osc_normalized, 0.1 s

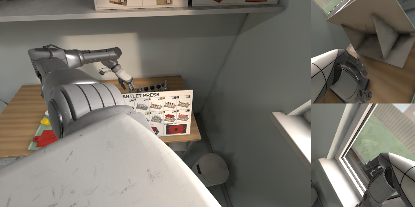R 542 -240 680, 0 0 -100, 100 0 0, 104, tips 9 -10 133, 25 112 135, 7 113 135, -11 113 131. L 259 695 132, 0 0 -100, -53 85 0, 36, tips 14 -25 134, 25 -76 135, 7 -76 135, -11 -43 71. Base. Head 58 53. Camera 92 65 788, 32 51 -80, 84 -54 0

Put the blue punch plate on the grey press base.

[0.004, 0.001, -0.001, 0.000, 0.000, 0.000, -1.00, 0.000, 0.000, 0.000, 0.000, 0.000, 0.000, 0.000, 0.000, 0.000, 0.000, 0.000, 0.000, -0.146, -0.023, -0.023, -0.003, 0.006, 0.017, 0.31, 0.000, 0.000, 0.000, 0.000, 0.000, 0.000, 0.000, 0.000, 0.000, 0.000, 0.000, 0.000, 0.000, 0.000, 0.000, 0.000, 0.000]
